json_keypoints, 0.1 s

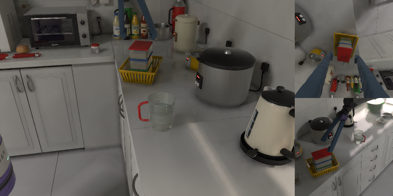R 768 404 264, 22 52 -82, -93 37 -1, 130. Camera 579 -850 595, 16 86 -49, 98 -18 0
{"arm": {"points": [741.7, 341.2, 363.1, 837.8, 376.1, 265.4, 698.9, 431.9, 263.4]}}

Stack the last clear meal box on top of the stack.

{"arm": {"points": [736.9, 327.7, 386.2, 832.0, 362.4, 287.5, 692.9, 417.7, 286.4]}}
